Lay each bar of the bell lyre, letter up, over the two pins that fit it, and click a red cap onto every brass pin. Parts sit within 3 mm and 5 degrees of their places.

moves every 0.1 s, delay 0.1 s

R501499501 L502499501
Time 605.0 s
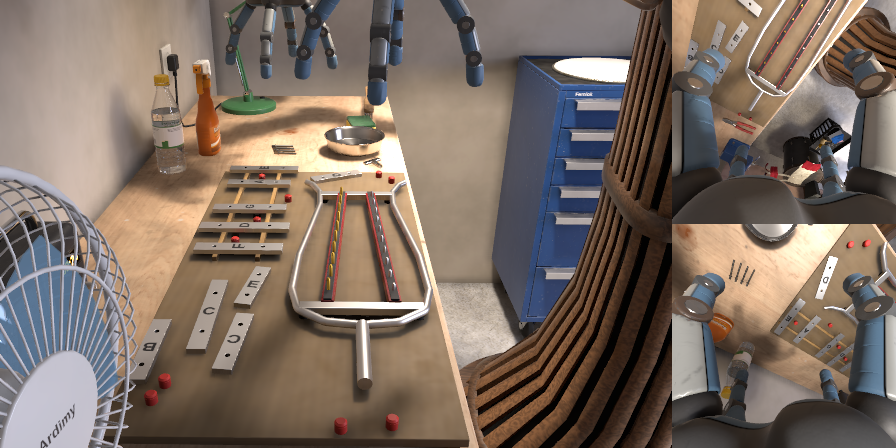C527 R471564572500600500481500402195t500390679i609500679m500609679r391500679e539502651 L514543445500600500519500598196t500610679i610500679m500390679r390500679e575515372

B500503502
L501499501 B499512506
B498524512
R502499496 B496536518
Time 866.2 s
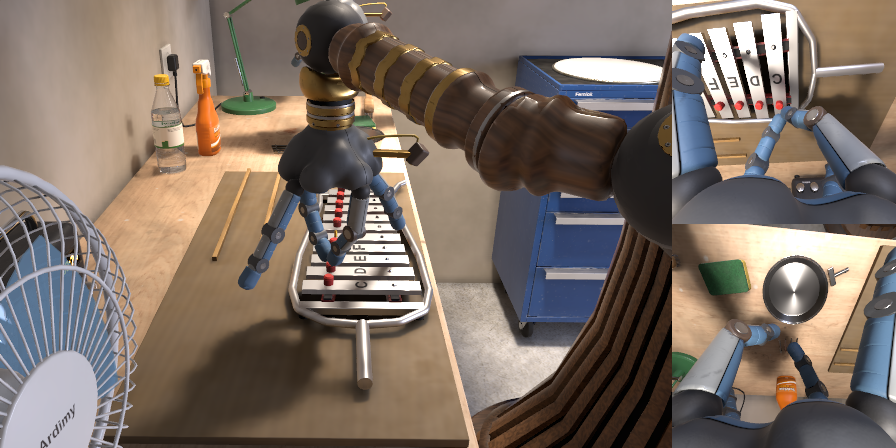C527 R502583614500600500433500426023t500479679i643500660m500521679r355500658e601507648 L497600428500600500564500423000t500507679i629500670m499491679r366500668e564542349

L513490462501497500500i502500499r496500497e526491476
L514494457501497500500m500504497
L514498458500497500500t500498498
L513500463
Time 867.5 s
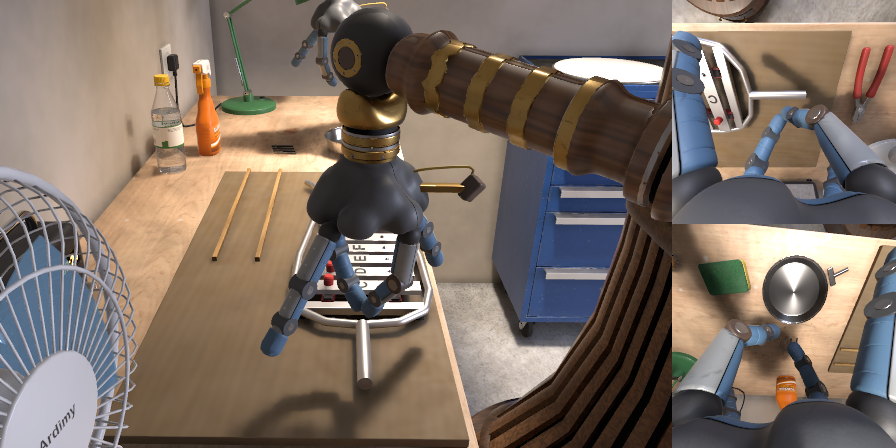C527 R502583614500600500433500426023t500479679i643500660m500521679r355500658e601507648 L506600399500600500569500427000t500507678i631500669m499491679r362500665e588537334

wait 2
L501500500
Lm500503498
Lt500498499
hold
Lt500499499
Lt500514505i497500501m500488504r504500502
Lt500542511i490500505m500455511r513500508
Lt500578508i484500508m500427509r521500511
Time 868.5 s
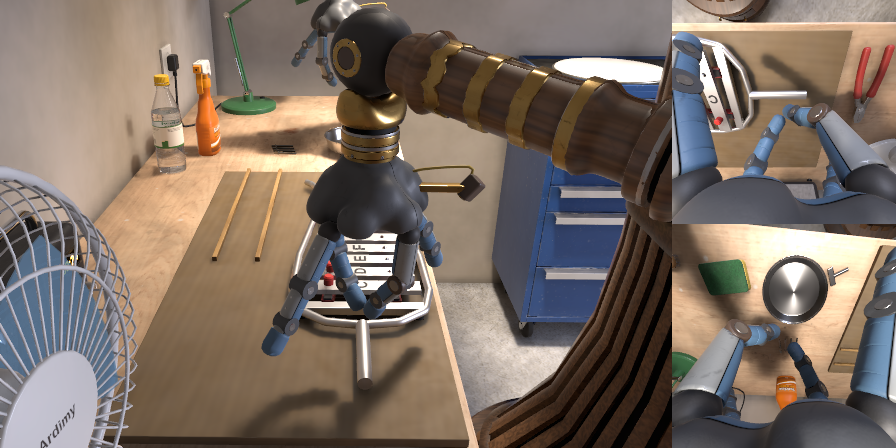C527 R502583614500600500433500426023t500479679i643500660m500521679r355500658e601507648 L506600399500600500569500427031t500526684i627500671m499476684r371500671e588537334

Lt500582496i483500508m500420498
Lt500549492
Lt500522493r506500501
Lt500511496m501484494
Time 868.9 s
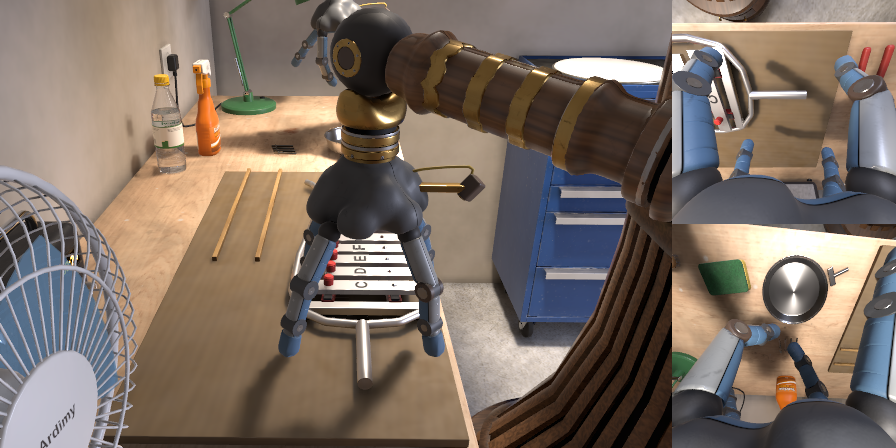C527 R502583614500600500433500426023t500479679i643500660m500521679r355500658e601507648 L506600399500600500569500427185t500603682i611500679m499399683r387500678e588537334

hold
Lt500504498m500494497
Lt500494499i497500500m500501498r504500500
Lt500488500i491500500m500509499r509500500
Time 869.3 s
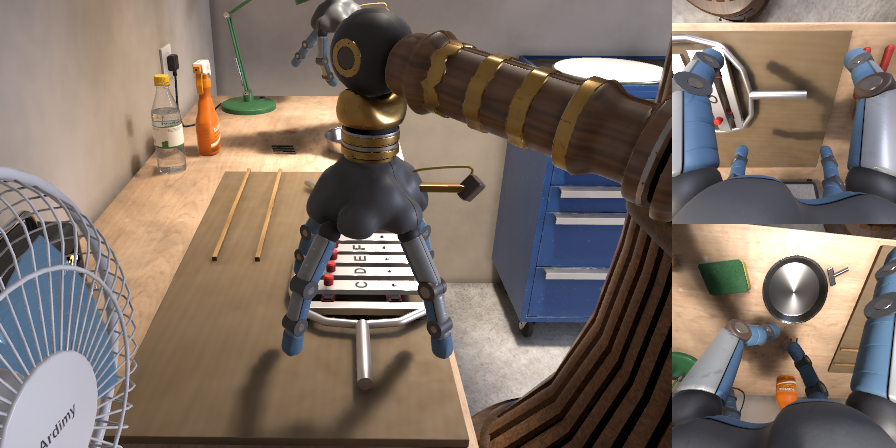C527 R502583614500600500433500426023t500479679i643500660m500521679r355500658e601507648 L506600399500600500569500427196t500609679i609500679m500391679r391500679e588537334

L501500500t500488500i488500500m500511500r512500500
L501501500t500491500i489500500m500511500r512500500
L501502499t500495500i489500500m500511500r512500500
L501502499t500496500i489500500m500511500r512500500
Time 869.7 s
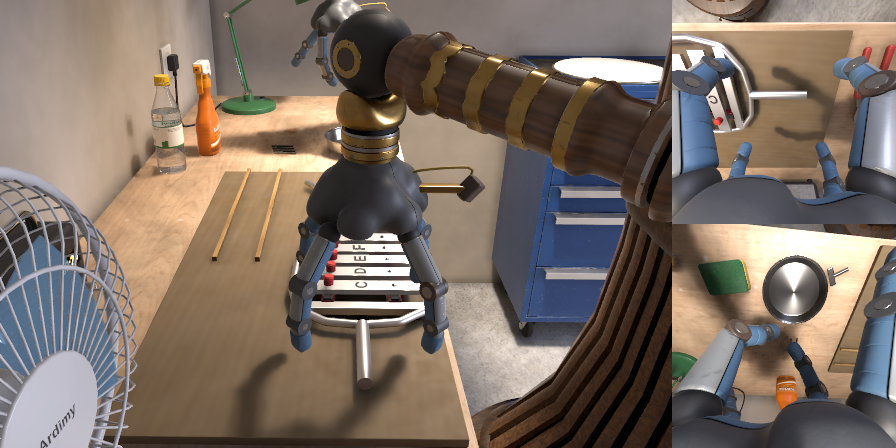C527 R502583614500600500433500426023t500479679i643500660m500521679r355500658e601507648 L506601399500600500569500427170t500595679i594500679m500406679r407500679e588537334

L501502500t500495500i489500500m500511500r512500500
L501502500t500494500i489500500m500511500r512500500
L501502499t500492500i489500500m500511500r512500500
L501503499t500492500i489500500m500511500r512500500
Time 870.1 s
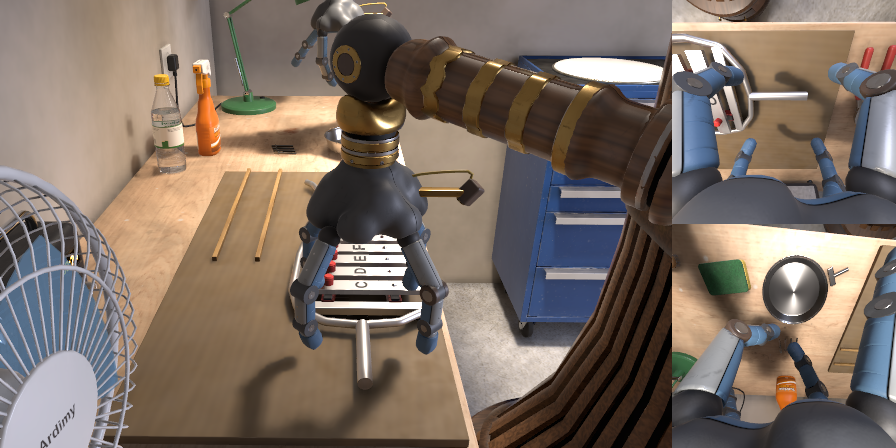C527 R502583614500600500433500426023t500479679i643500660m500521679r355500658e601507648 L506602399500600500569500427148t500587679i580500679m500420679r422500679e588538334

L501503499t500491500i488500500m500511500r512500500
L501503499t500491500i488500500m500512500r512500500
L502504499t500491500i488500500m500512500r512500500
L502504500t500491500i488500500m500512500r512500500
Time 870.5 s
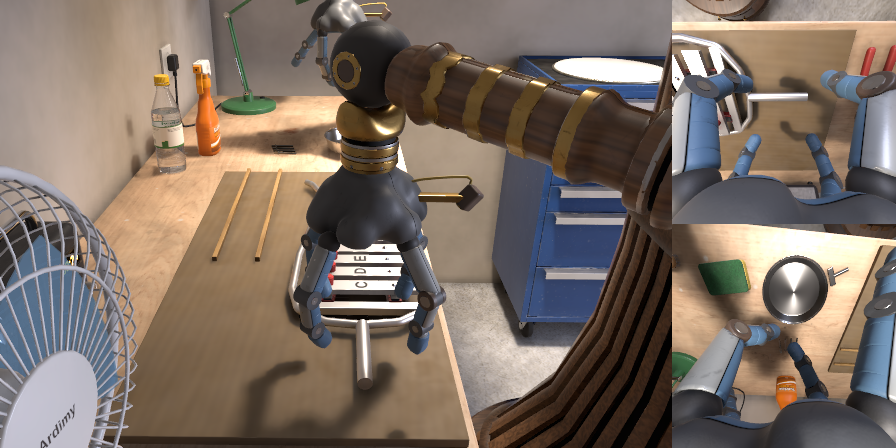C527 R502583614500600500433500426023t500479679i643500660m500521679r355500658e601507648 L506603399500600500569500427122t500575679i566500679m500434679r437500679e588538334

L501504500t500490500i488500500m500512500r512500500
L501504499t500488500i488500500m500512500r512500500
L501504499t500488500i487500500m500513500r512500500
L501504499t500487500i487500500m500513500r512500500
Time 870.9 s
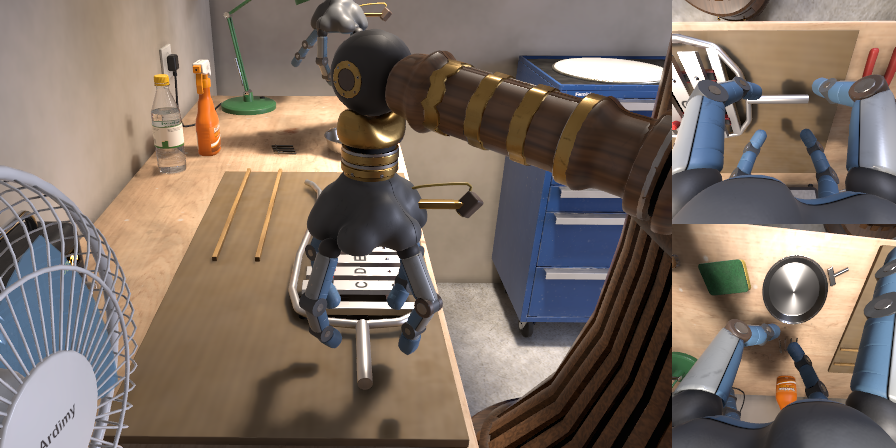C527 R502583614500600500433500426023t500479679i643500660m500521679r355500658e601507648 L506605399500600500569500427093t500561679i551500679m500449679r452500679e589539335

L501504500t500487500i487500500m500513500r512500500
L501503500t500487500i487500500m500513500r512500500
L501503499t500487500i488500500m500513500r507500500
L501503499t500487500i494500500m500506500r506500500
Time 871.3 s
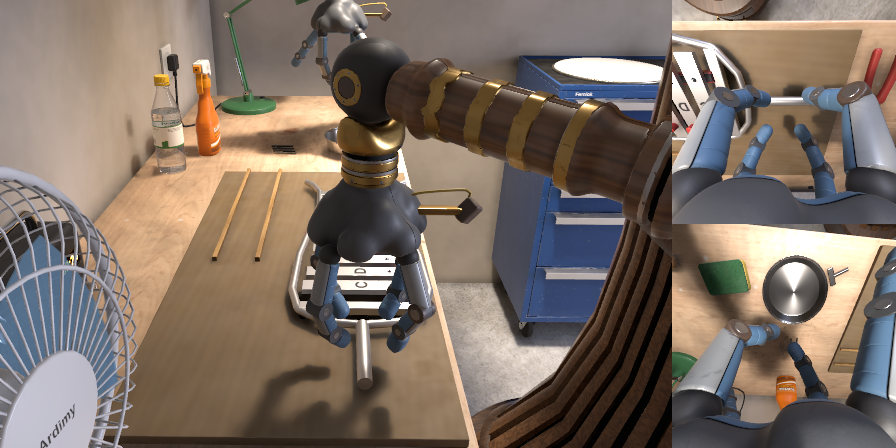C527 R502583614500600500433500426023t500479679i643500660m500521679r355500658e601507648 L506607399500600500569500427060t500544679i535500679m500464680r465500679e589539335

L501502500t500487499i496500499m500505499r504500499
L501502500t500492497i487500495m500513495r513500495
L501502499t500498500i498500500m500502500r502500500
L501502499t500496499i495500498m500505498r504500499
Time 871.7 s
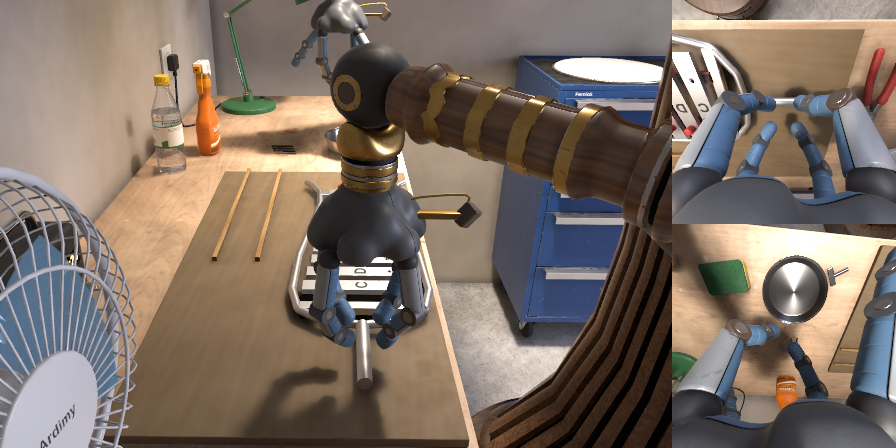C527 R502583614500600500433500426023t500479679i643500660m500521679r355500658e601507648 L506608399500600500569500427038t500532678i526500677m500474677r474500677e589540335

Lt500488495i487500493m500514493r513500493
L501501500t500500501i501500500m500499500r499500500
Lt500504503i508500504m500492504r493500504
L501501499t500506503i511500505
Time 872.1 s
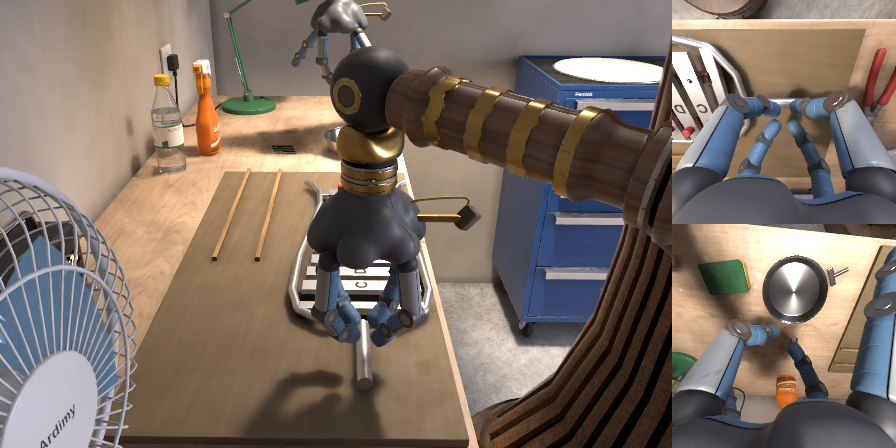C527 R502583614500600500433500426023t500479679i643500660m500521679r355500658e601507648 L506609399500600500569500427035t500529678i525500677m500475677r474500677e589540335

Lm500494502r495500502
hold
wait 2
L502503500
L502508500
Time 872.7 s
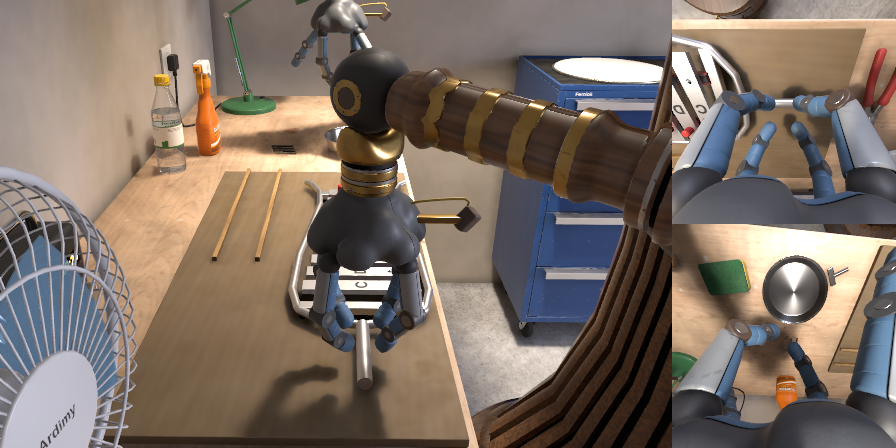C527 R502583614500600500433500426023t500479679i643500660m500521679r355500658e601507648 L506609399500600500569500427042t500531679i531500679m500469679r470500679e589540336

L502512500
L501514499
L501515499
L501514499
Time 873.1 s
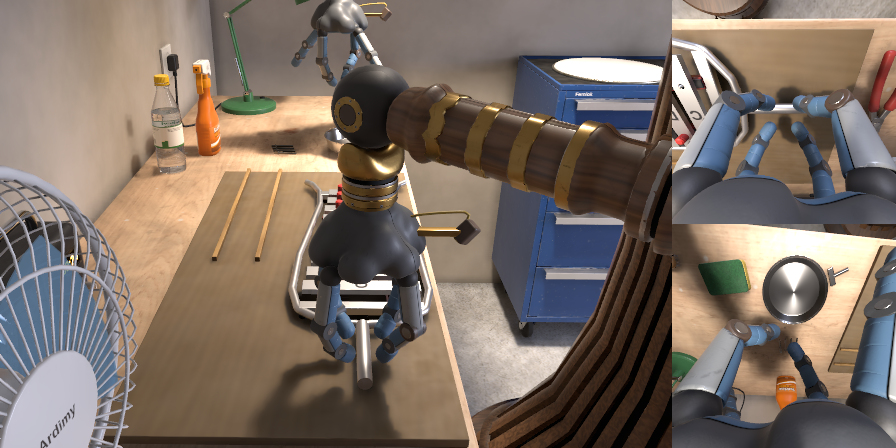C527 R502583614500600500433500426023t500479679i643500660m500521679r355500658e601507648 L506615399500600500569500427042t500531679i531500679m500469679r470500679e590542337

L501511499
L501508500
L501505500
L501503500
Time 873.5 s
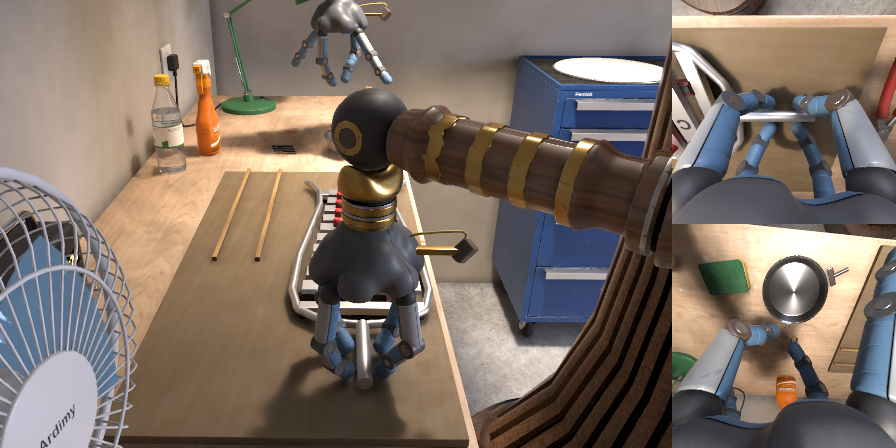C527 R502583614500600500433500426023t500479679i643500660m500521679r355500658e601507648 L506620399500600500569500427042t500531679i531500679m500469679r470500679e591543338

hold
hold
hold
Lt500495500i495500500m500505500r505500500
hold
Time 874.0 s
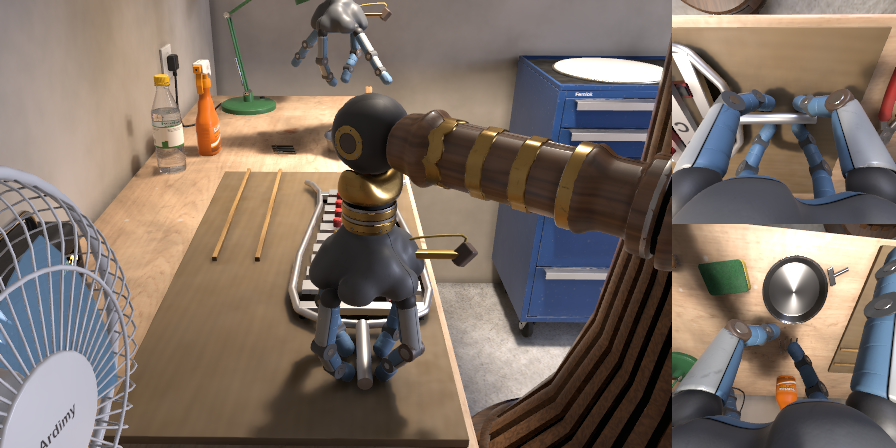C527 R502583614500600500433500426023t500479679i643500660m500521679r355500658e601507648 L506620399500600500569500427040t500530679i530500679m500470679r470500679e591543338

Lt500495500i495500500m500505500r505500500
Lt500495500i495500500m500505500r505500500
Lt500495500i495500500m500505500r505500500
Lt500501500i495500500m500501500r501500500
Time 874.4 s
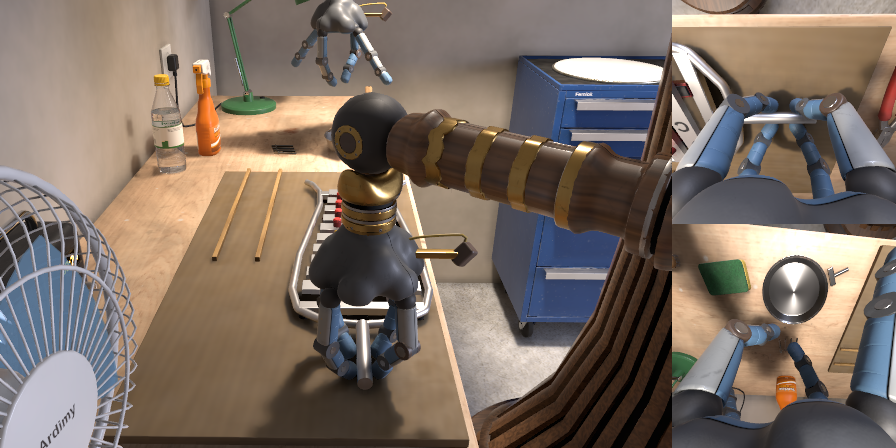C527 R502583614500600500433500426023t500479679i643500660m500521679r355500658e601507648 L506620399500600500569500427030t500524679i524500679m500475680r475500680e591543338

Lt500494497i491500496m500510495r510500495
Lt500482490i476499485m500526485r526500485
L501500499t500474484i465499475m501537475r537501475
Lt500480488i474497483m504527483r527504482
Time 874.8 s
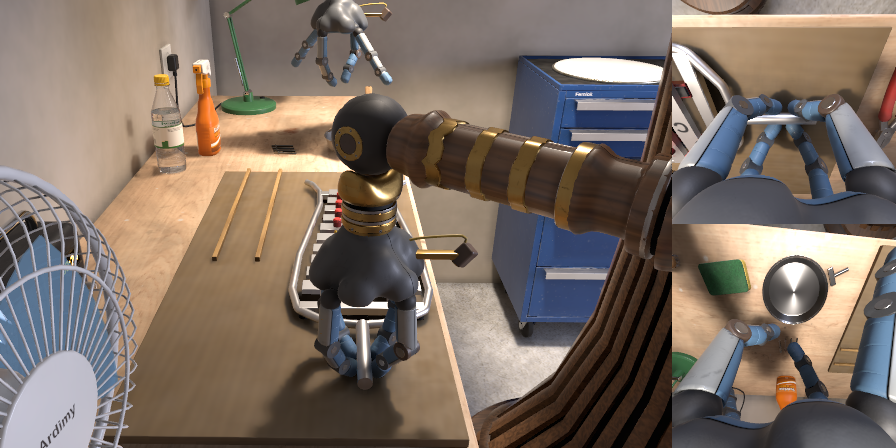C527 R502583614500600500433500426023t500479679i643500660m500521679r355500658e601507648 L506621399500600500569500427019t500520677i516505675m494482676r482494676e591544338

L501498500501500500500t500479487i476492484m509527482r528509481
Lt500477485i476490483m509531478r531510478
Lt500474482i472489479m510534474r534511474
Lr534512474
Li472488480m511534475r534513474
Lt499474483i473487480r534514474
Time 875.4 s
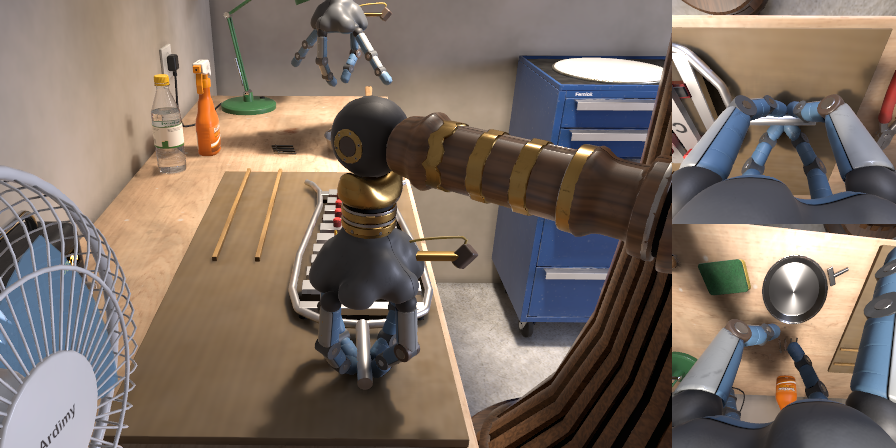C527 R502583614500600500433500426023t500479679i643500660m500521679r355500658e601507648 L506621399500600501569500428018t500519677i514506674m494482676r482494676e591544338

L500496501
L500495501t499474483i473485480m512534475r534516474
L501491501499500501500t499474482i473484480m513534475r534517474
L501487501498500501500
L501483501497501500500t499474482i473483480r534519473
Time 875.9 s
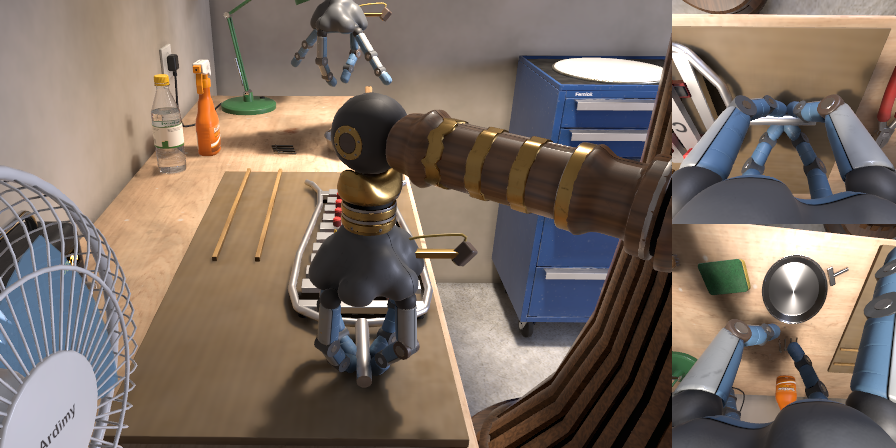C527 R502583614500600500433500426023t500479679i643500660m500521679r355500658e601507648 L506619399500600499569500428018t500519677i514506674m494482676r482494676e591543338

L501477502496501500500t499474482i473482480m514534475
L501476502496500500500t498474482i473481480r535520473
L501479502497500500500t498474481m515534474r535521472
L501484502497501500500t498474481i473480479r535522472
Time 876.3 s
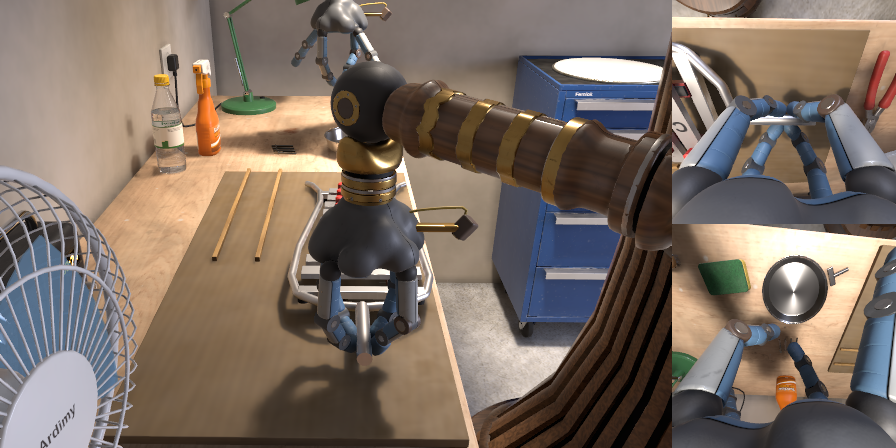C527 R502583614500600500433500426023t500479679i643500660m500521679r355500658e601507648 L506611399500600494569496428018t500519677i514506674m495482676r482495676e587541337

L502489503t498474482i473479479m516534474r534523472
L502492506t498474482i473478479
L501495510t498474482r535524472
L501496514t498474482i473477479m517534474
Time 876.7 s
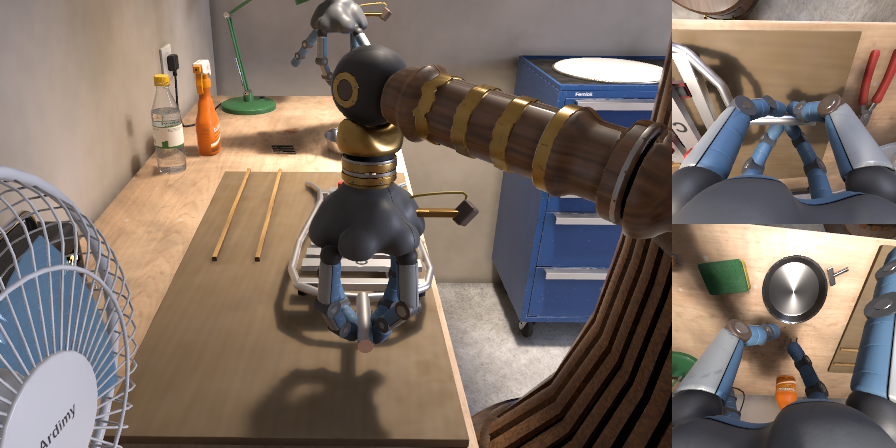C527 R502583614500600500433500426023t500479679i643500660m500521679r355500658e601507648 L506609400500600492569494428018t500519677i514506674m494483676r482495676e585541337

L502496518t500475483i469494476m506534474r535505473
L503496521500500500500e488503506
L505496521e490504507
L508496521501499500500e494506507
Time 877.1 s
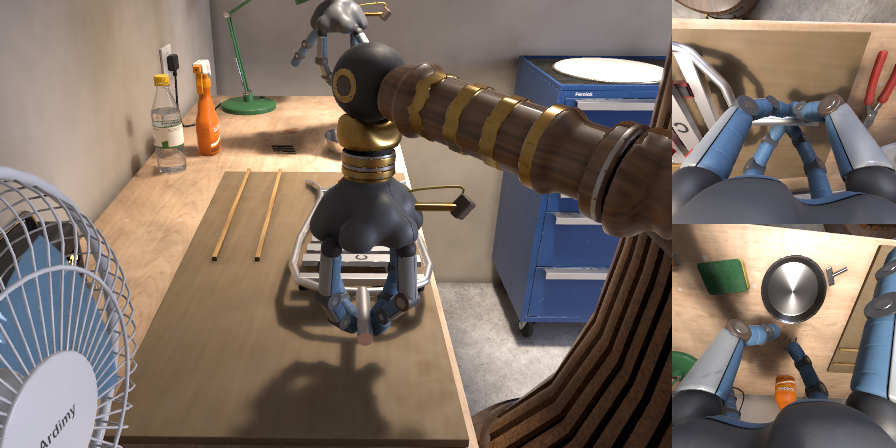C527 R502583614500600500433500426023t500479679i643500660m500521679r355500658e601507648 L507609406500600491570494428015t500519676i511509673m492484675r482495676e582542339

L511496519501498500500e498506506
L515496516501498500500e502506505
L518496513501498500500e506506503
L521497511501497500500e509506502
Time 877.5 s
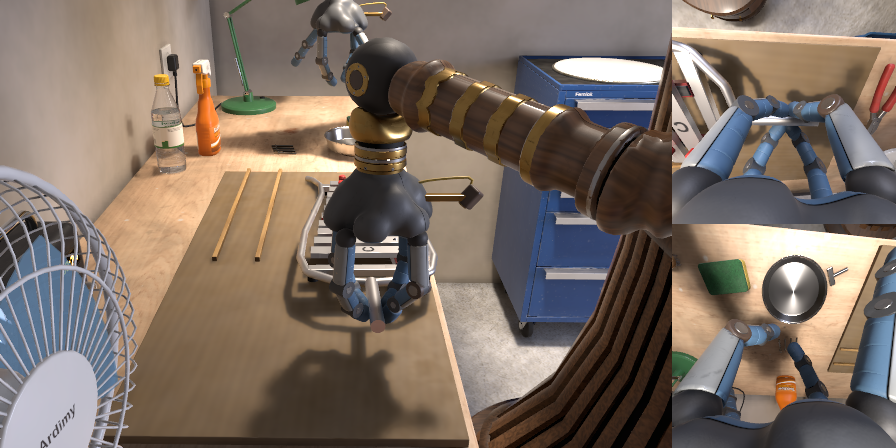C527 R502583614500600500433500426023t500479679i643500660m500521679r355500658e601507648 L512609410500600492573494432015t500519676i511509673m492485675r482495676e584544341

L523496510501496500500e511506501
L525496509500495500500e513506501
L526496508500495500500e511501498
L528496508501495499500e506492491
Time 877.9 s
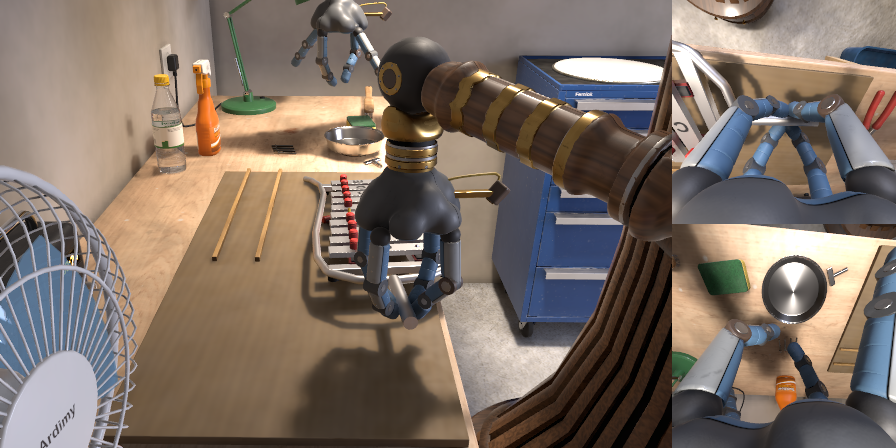C527 R502583614500600500433500426023t500479679i643500660m500521679r355500658e601507648 L522609412500600491578495438015t500519676i511509673m492484675r482494676e591546340

L529497508501495499500e505491490
L529497508500495500500e506493492
L529496507500494500500e503489491
L529496507500494499500e503490492
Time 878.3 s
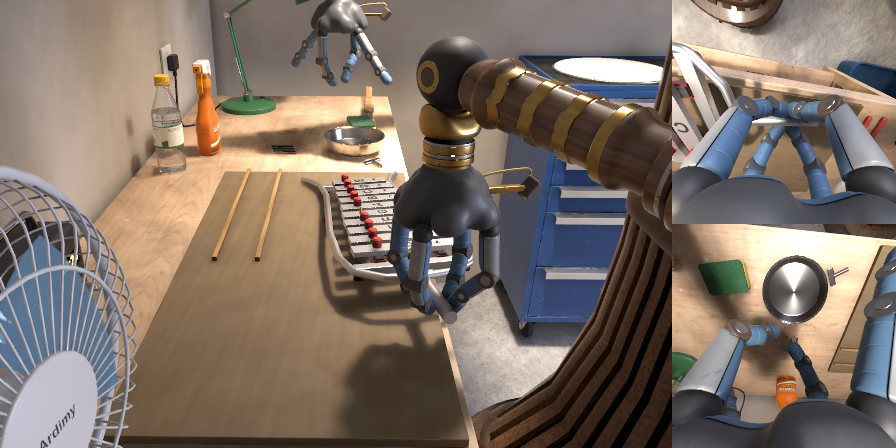C527 R502583614500600500433500426023t500479679i643500660m500521679r355500658e601507648 L534609414500600492584495445015t500519676i511508673m492484675r482494676e594542335

L528496507501495499500e508498497
L526497507501495499500e507499497
L525497507500495499500e498492494
L523496507500496499500e495490494
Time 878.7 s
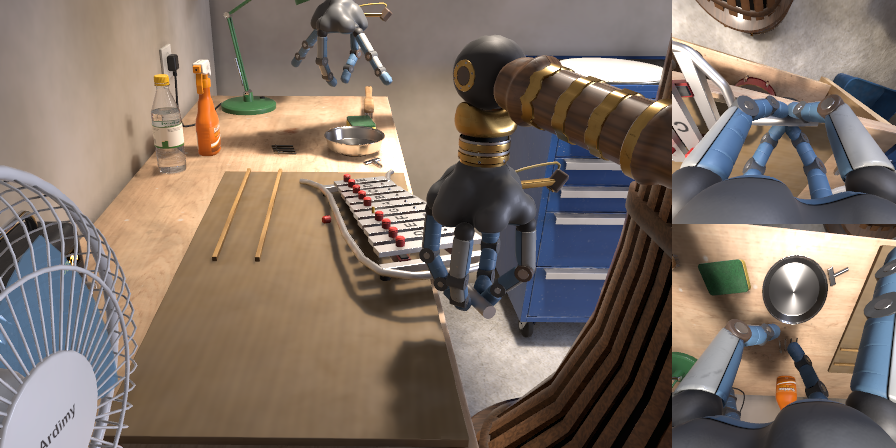C527 R502583614500600500433500426023t500479679i643500660m500521679r355500658e601507648 L545610417502600492588495453015t500519676i511508673m492484675r482494676e597540333

L520496506500496499500e500497498
L517496505500497500500e502500500
L515496505500498500500e498498498
L512496504500498499500e492494497
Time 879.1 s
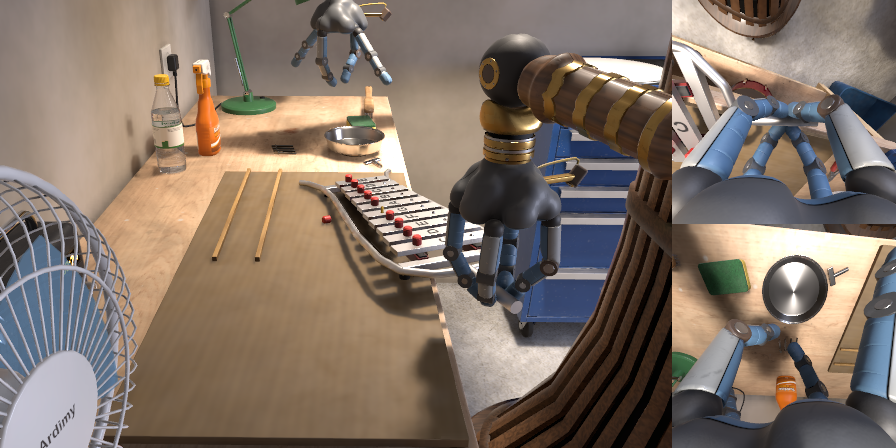C527 R502583614500600500433500426023t500479679i643500660m500521679r355500658e601507648 L552610419502600493591495458015t500519676i511508673m492484675r482494676e598538332

L508496503500499499500e489492497
L505498501e492493497
L503502500501500500500e499497497
L502506499502500501500e505498497
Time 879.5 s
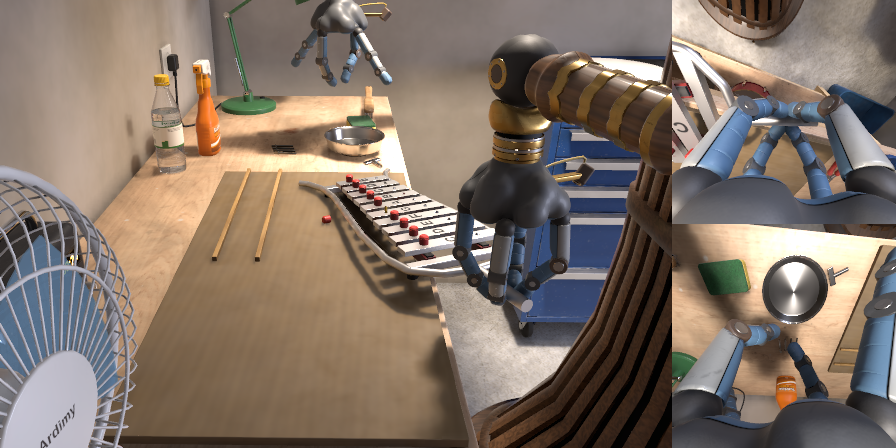C527 R502583614500600500433500426023t500479679i643500660m500521679r355500658e601507648 L554611420503600493591495460015t500519676i511508673m492484675r482494676e596536331

L502508498503501501500e508497496
L502508498503501501500e508497496
L502508498503501501500e507497497
L502507499503501501500e506497498
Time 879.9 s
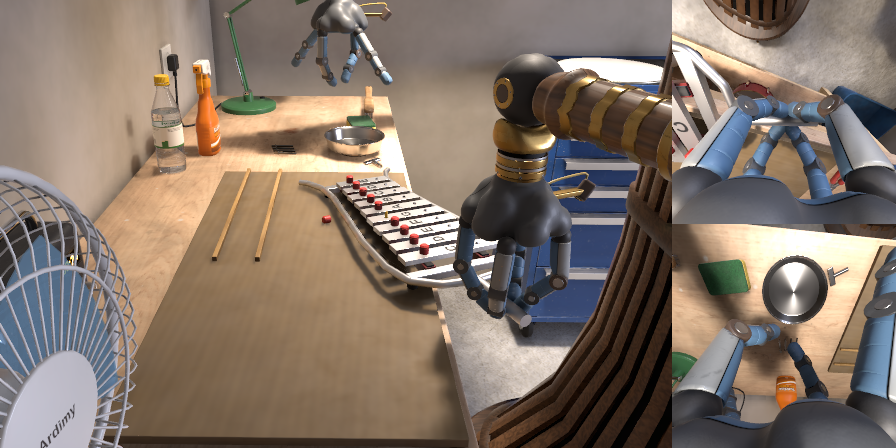C527 R502583614500600500433500426023t500479679i643500660m500521679r355500658e601507648 L554616420501600497591498460015t500519676i511508673m492484675r482494676e601535329

L501505499
L501503499
L501500499501501500500
L501498500
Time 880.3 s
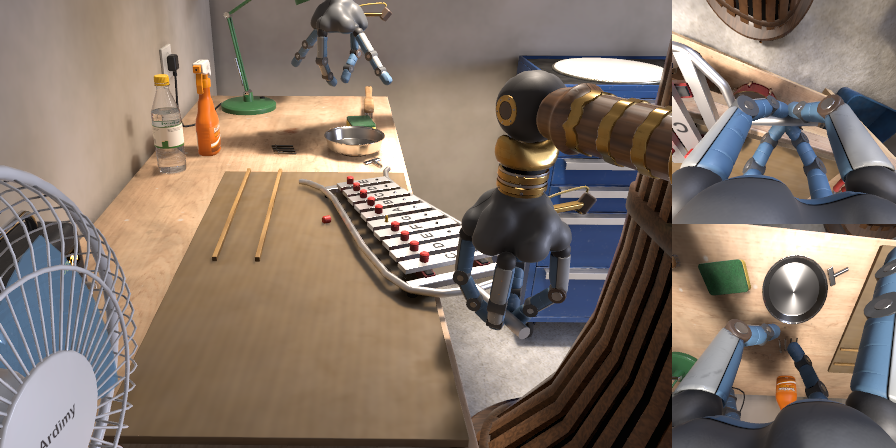C527 R502583614500600500433500426023t500479679i643500660m500521679r355500658e601507648 L554619420500600500591499459015t500519676i511508673m492484675r482494676e603535329

hold
hold
hold
R501498494500498500500
R500498486500496500500
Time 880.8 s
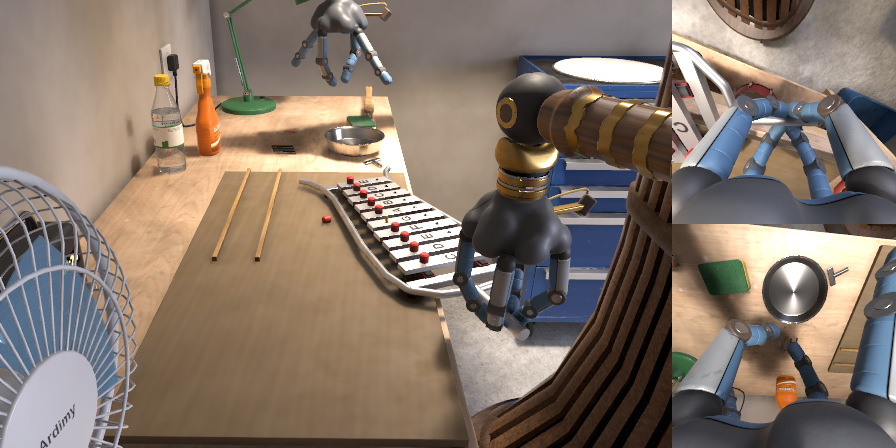C527 R502583614500600500433500426023t500479679i643500660m500521679r355500658e600507648 L554620420500600500591500459015t500519676i511508673m492484675r482494676e603535329

R500499477500494500500
R499500469499492499500
R498501460499490499500e477501494
R498503453499487499500
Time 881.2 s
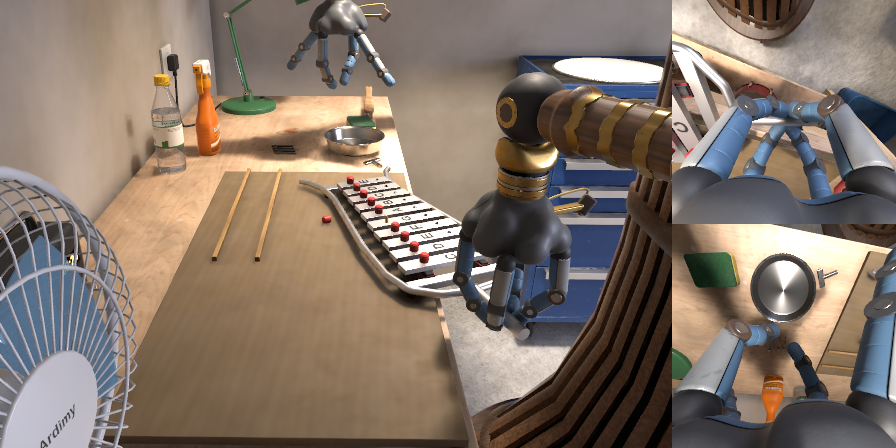C527 R501583603501600499441500419023t500479679i643500660m500521679r355500658e594508646 L554620420500600500591500459015t500519676i511508673m492484675r482494676e603534329

R498504449499486499500
R498505447499486498500
R497505447499486498500e462505485
R497506447499486499500e461504483
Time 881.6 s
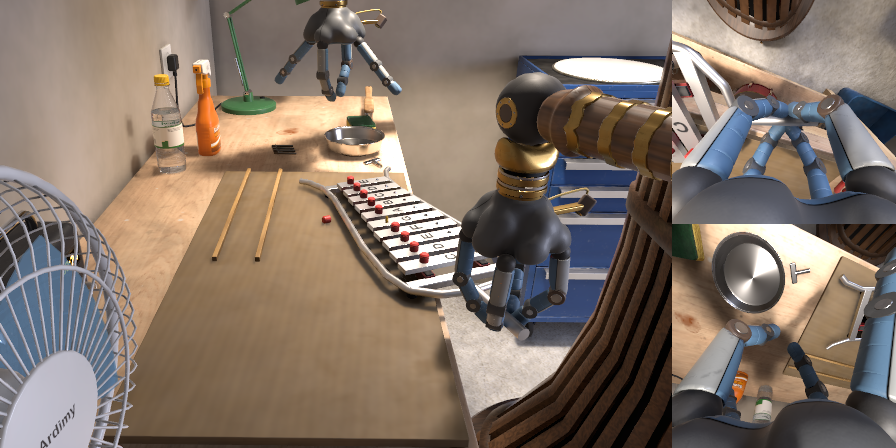C527 R499585580504600499460500409023t500479679i643500660m500521679r355500658e580510641 L554620420500600500591500459015t500519676i511508673m492484675r482494676e603534329

R497506447499486499500e462505481
R498507447499486499500 Lt500477484m507533474
R498508448499486498500
R498509448499486498500
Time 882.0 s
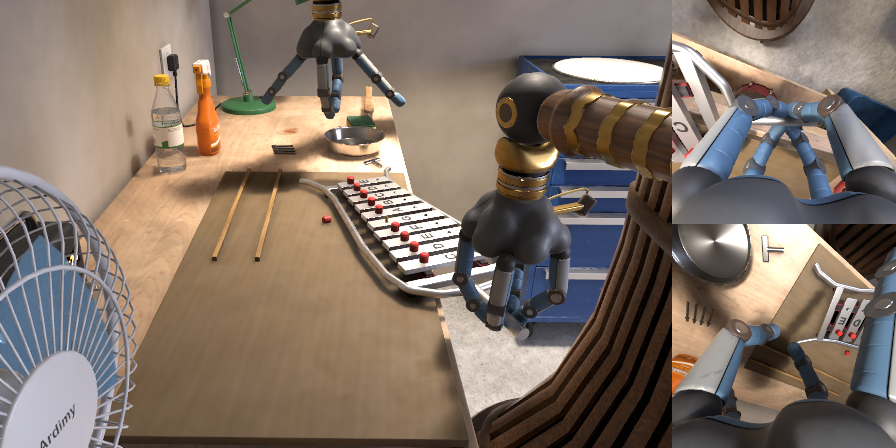C527 R497589557506600499480500402023t500479679i643500660m500521679r355500658e563513632 L554620420500600500591500459015t500519676i511508673m492484675r482494676e603534329

R498509448500486499500
R498510448500486499500e461504467
R498511448499486499500e462504464
R497512449499486499500e465506462
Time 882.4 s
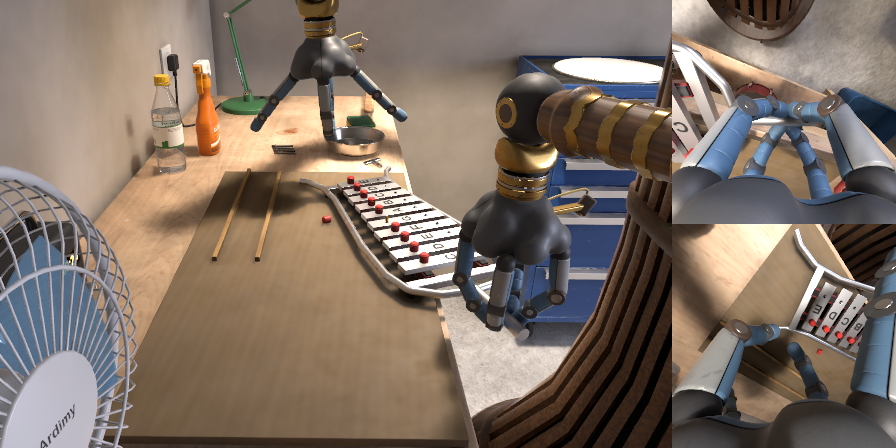C527 R496593534509600501502501400023t500479679i643500660m500521679r355500658e546515617 L554620419500600500591500459015t500519676i511508673m492484675r482494676e603534329

R498513450500487499500e468508460
R498514451500487499500e470507458
R498516455499488499500e475507460
R498517462499490500500
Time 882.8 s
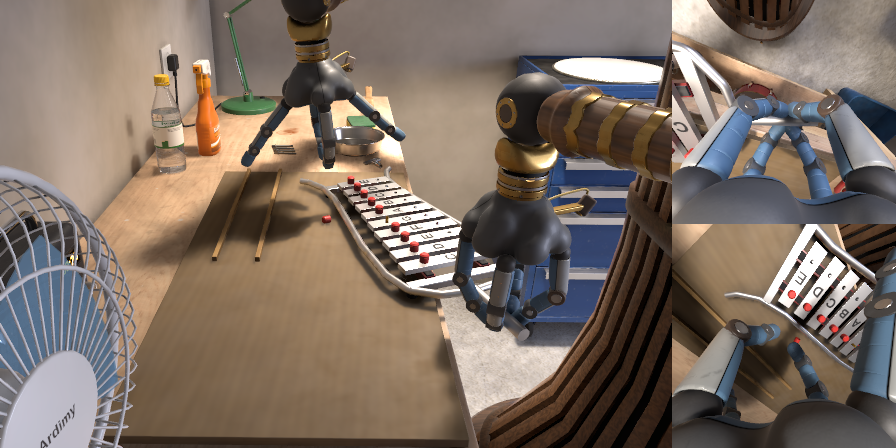C527 R494600512512599503522501403023t500479679i643500660m500521679r355500658e532518600 L554620419500600500591500459015t500519676i511508673m492484675r482494676e603534329

R499518471500492500500
R500517480500494500500
R501513489
R501510496499499501500
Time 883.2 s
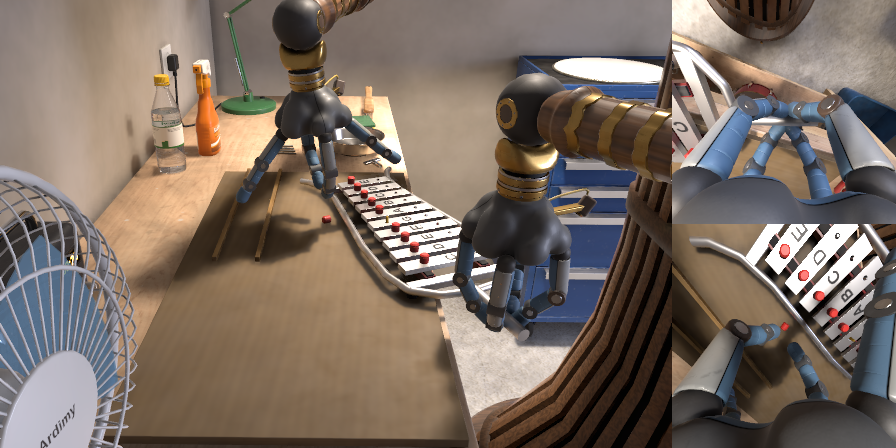C527 R493608500513599505533501406023t500479679i643500660m500521679r355500658e528521590 L554620419500600500591500459015t500519676i511508673m492484675r482494676e603534329

hold
R501501501
hold
hold
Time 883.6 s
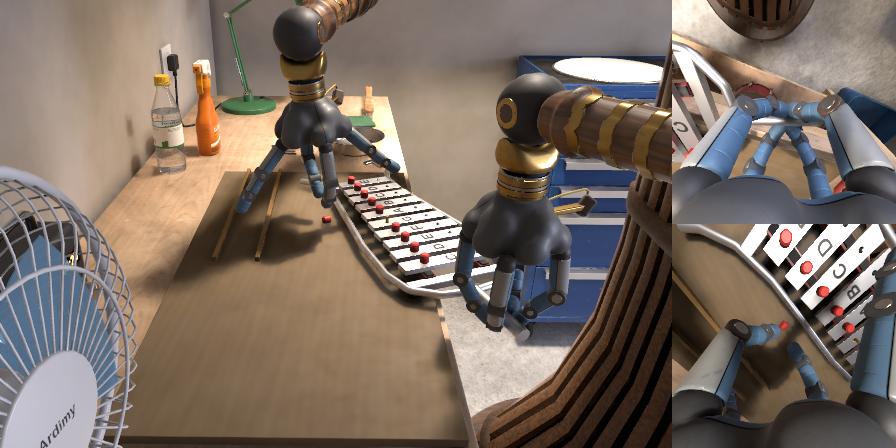C527 R493610499512599505533500406023t500479679i643500660m500521679r355500658e528522589 L554620419500600500591500459015t500519676i511508673m492484675r482494676e603534329

Lt500477485i472492477r535507474
hold
R502499503
hold
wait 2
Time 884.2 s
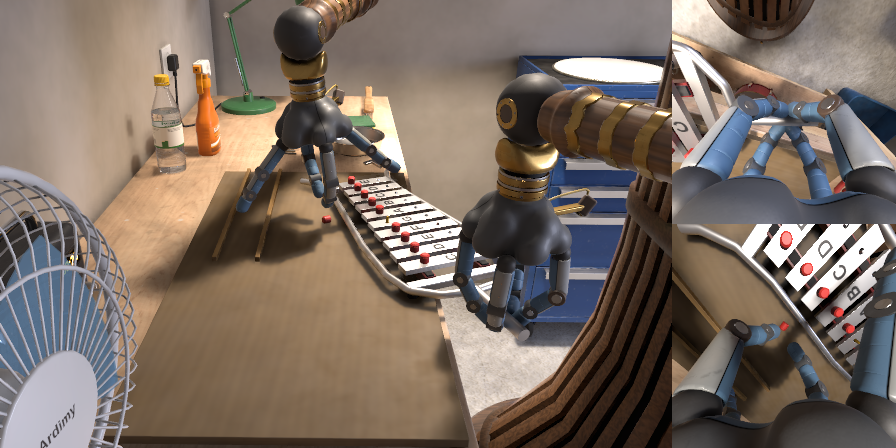C527 R493610500512599504533500406023t500479679i643500660m500521679r355500658e529522590 L554620419500600500591500459015t500519676i511508673m492484675r482494676e603534329

R503503502500498500500
R505507503500496500500
R505511504500496500500
R504513504500496500500
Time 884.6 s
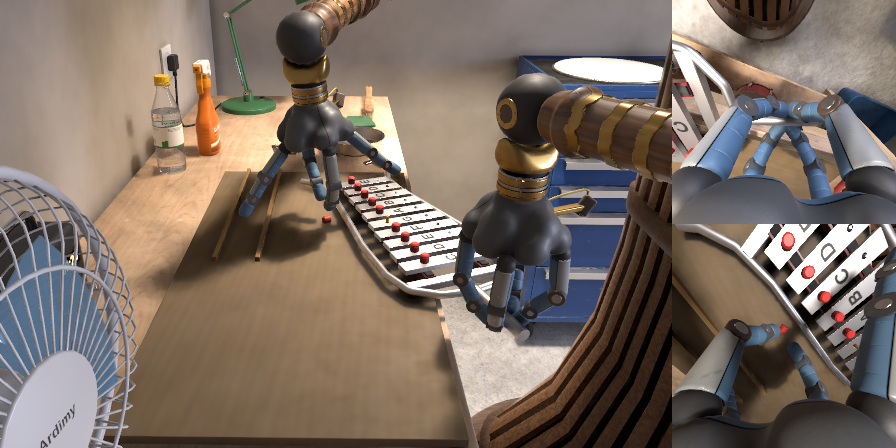C527 R494613500512599505538500407023t500479679i643500660m500521679r355500658e529523590 L554620419500600500591500459015t500519676i511508673m492484675r482494676e603534329

R503514502
R503513501
R502511501e499502497
R501508502
